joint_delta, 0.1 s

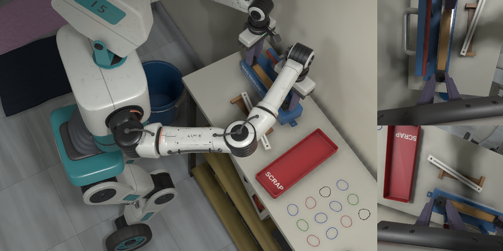R joints 102 30 -89 66 -83 100 -164, 573 -225 90, 0 0 -100, -34 94 0, 35. L joints 103 -3 -91 50 101 -97 166, 544 -19 86, 0 0 -100, -93 -38 0, 26. Torso joints 261. Base. Camera -54 -969 1620, 17 45 -88, 93 -37 -1

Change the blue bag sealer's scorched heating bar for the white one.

R501502496503503498710500 L498498509495493495289514 B500500500
